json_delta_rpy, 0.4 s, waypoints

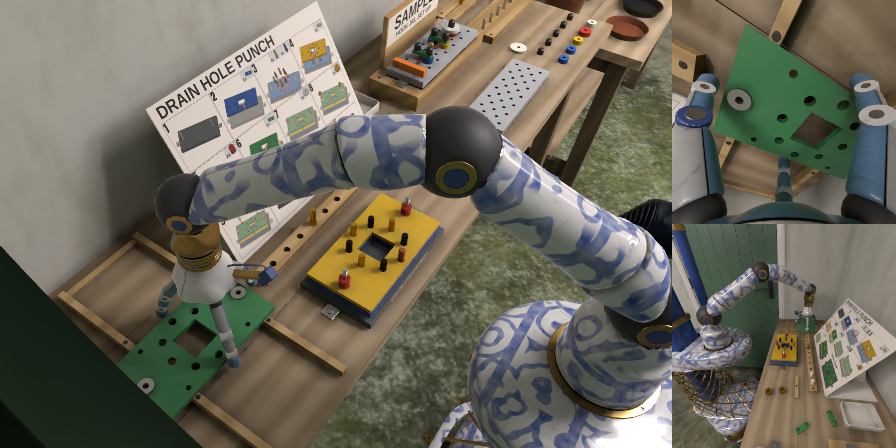R 580 265 13, 0 -1 -100, 0 100 -1, 142, tips 0 -83 147, 73 41 146, -73 42 145. Base. Camera 166 562 768, 37 -56 -75, -82 -57 2

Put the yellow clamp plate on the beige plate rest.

{"arm": {"position": {"x": -9.4, "y": -19.8, "z": 67.7}, "thumb": {"thumb_x": 0.0, "thumb_y": -6.6, "thumb_z": -4.5}, "index": {"index_x": 5.2, "index_y": 4.1, "index_z": -4.6}, "middle": {"middle_x": -5.7, "middle_y": 3.6, "middle_z": -4.1}}}
